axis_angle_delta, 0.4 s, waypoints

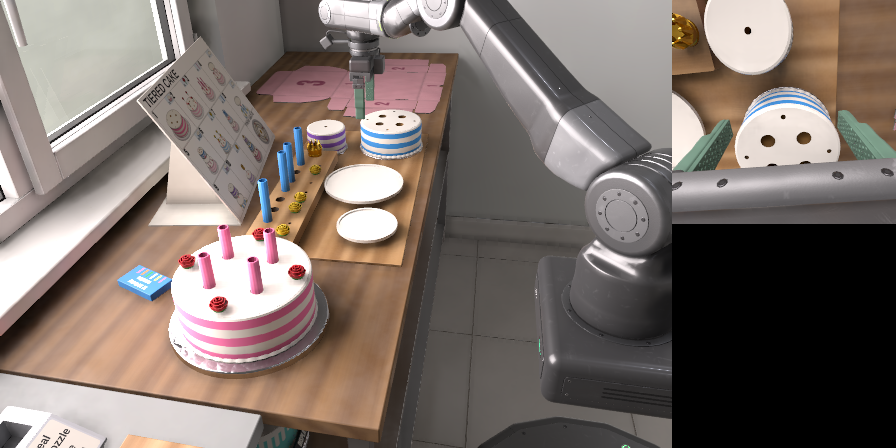R 553 -550 112, 1 1 -100, 1 -100 -1, 110. Base. Camera 282 734 612, 23 -81 -53, -97 -24 -6

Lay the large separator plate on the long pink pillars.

position: 0.0 -0.2 -0.9; rotation: -0.90 0.43 -0.03 0.5
base: 0.0 0.0 0.0
